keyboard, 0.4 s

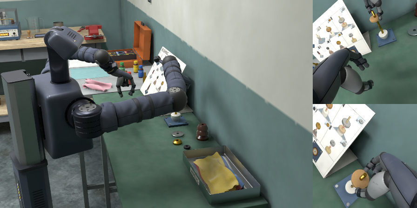R 85 686 1830, -16 97 17, 73 0 69, 31, tips 15 14 124, 14 74 125, 6 45 63, -10 42 56, -22 42 51. L -163 681 1829, 2 100 -4, -86 0 -52, 33, tips 16 -22 125, 24 -71 126, 6 -71 126, -10 -40 66, -22 -39 59. Base. Camera 843, -1 37 93, 100 2 0

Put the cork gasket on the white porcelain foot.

R> f10 s1 i6 j5 x15
